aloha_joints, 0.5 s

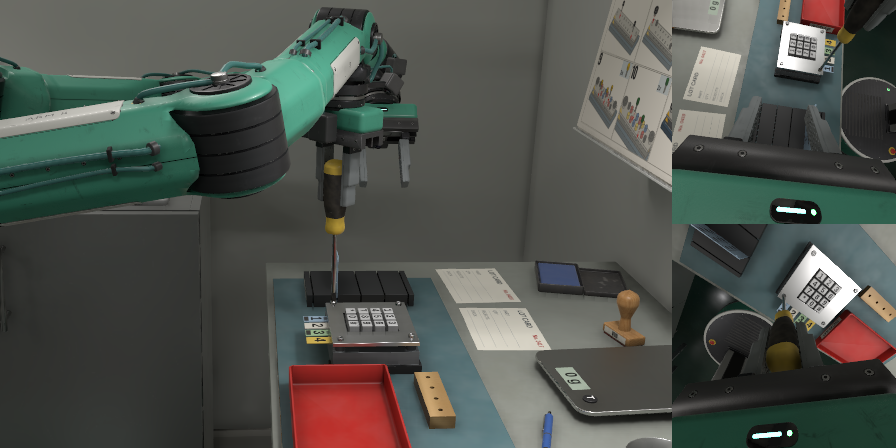R joints 100 5 -85 75 98 -99 26, 603 75 215, -2 -2 -100, 71 -70 0, 29. L joints 78 45 -62 77 115 -84 -59, 689 224 197, -1 -70 -72, -100 1 0, 52. Torso joints 490. Base. Camera 485 -1105 559, 10 95 -31, 100 -9 3
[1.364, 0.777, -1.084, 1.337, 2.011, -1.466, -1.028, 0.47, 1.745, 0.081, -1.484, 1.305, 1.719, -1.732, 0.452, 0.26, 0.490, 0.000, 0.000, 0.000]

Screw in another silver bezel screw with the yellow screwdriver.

[1.363, 0.777, -1.084, 1.336, 2.011, -1.466, -1.029, 0.47, 1.771, 0.092, -1.531, 1.310, 1.767, -1.683, 1.646, 0.17, 0.490, 0.000, 0.000, 0.000]
